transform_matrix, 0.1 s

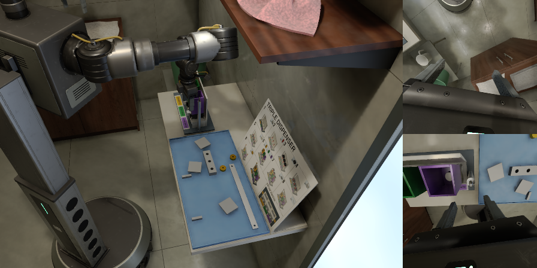R 435 -341 1021, 1 0 -100, -63 -78 0, 62. L 540 330 1261, 0 0 -100, 0 100 0, 110. Camera -493 -888 1941, 62 32 -72, 47 -88 1
right matrix: 0.780 -0.626 0.006 0.435 -0.626 -0.780 0.001 -0.341 0.004 -0.004 -1.000 1.021; gripper: 0.062
left matrix: -1.000 0.000 -0.001 0.540 0.000 1.000 -0.001 0.330 0.001 -0.001 -1.000 1.261; gripper: 0.110

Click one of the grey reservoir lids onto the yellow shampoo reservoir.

right matrix: 0.817 -0.577 0.006 0.404 -0.577 -0.817 0.001 -0.371 0.004 -0.004 -1.000 0.986; gripper: 0.066
left matrix: -1.000 -0.001 0.000 0.540 -0.001 1.000 0.000 0.330 0.000 0.000 -1.000 1.261
